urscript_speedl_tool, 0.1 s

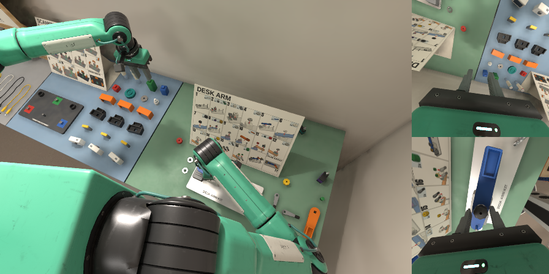R -66 855 253, 0 100 1, -8 1 -100, 43. L -310 647 572, 0 100 0, -95 0 30, 37. Base. Camera 968, -10 90 42, 99 11 0

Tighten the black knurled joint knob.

speedl(in_tool([0.000, 0.000, 0.000, 0.00, 0.00, -0.15]), a=5) # right
rq_move(156) # right
speedl(in_tool([0.000, 0.000, 0.000, 0.00, 0.00, 0.00]), a=5) # left
rq_move(170) # left
set_base([0.000, 0.000, 0.00])
